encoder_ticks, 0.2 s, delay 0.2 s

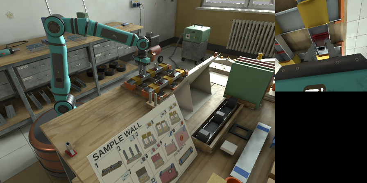R joints -32 5 106 0 69 -38, 593 331 94, 0 0 -100, -94 34 0, 33. Base. Camera 1058 -745 664, -36 76 -53, 91 41 -4
1685,2101,3250,2048,2838,1615,33,0,0,2048

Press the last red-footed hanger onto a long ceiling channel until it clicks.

1689,2088,3217,2047,2885,1611,33,0,0,2048
